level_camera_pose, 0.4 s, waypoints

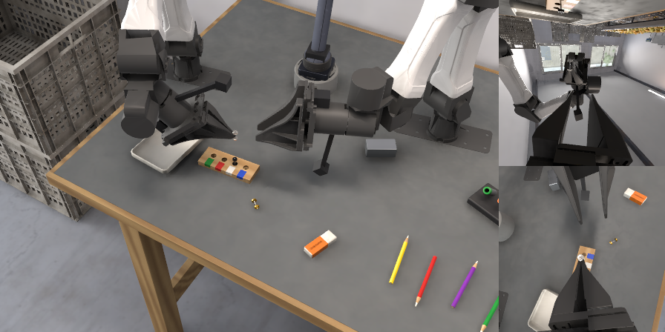R -62 790 789, 60 80 -2, -5 1 -100, 1. L 2 759 758, -99 -4 11, -10 -15 -98, 30. Camera 902, -2 75 67, 100 3 0
R485698447560580498495501400001 L500690439401496511490485402030

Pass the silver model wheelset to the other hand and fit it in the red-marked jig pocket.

R477708454550587498501497400000 L507686426401493491511482402030
